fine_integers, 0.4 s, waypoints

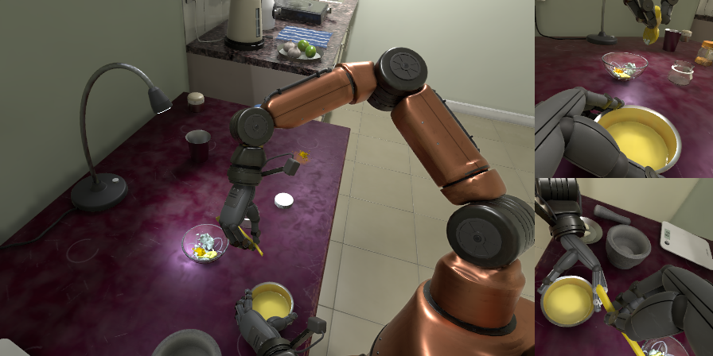R 442 -218 146, -39 16 -91, 69 71 -18, 0, tips 14 33 104, 17 47 106, 5 44 105, -10 41 102. L 407 -147 34, -38 -72 -57, -88 47 0, 81, tips 15 11 103, 19 -90 104, 4 -84 106, -10 -81 102. Camera 480 164 634, -10 -76 -65, -99 7 8
44237,-21762,14594,-10613,-24870,156,0,1426,3321,10410,1712,4665,10584,450,4406,10520,-1023,4141,10199,40680,-14717,3377,11605,-19263,6037,8060,1464,1132,10272,1906,-9018,10375,400,-8401,10598,-1043,-8149,10217

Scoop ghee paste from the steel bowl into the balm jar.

41448,-18568,15594,-11202,-22562,-2858,0,1604,6137,8892,1632,2712,9652,375,3583,10116,-956,3869,10053,40738,-14726,3133,11664,-19243,5928,7099,1346,82,10522,1610,-7524,10733,498,-8002,10598,-958,-8164,10214
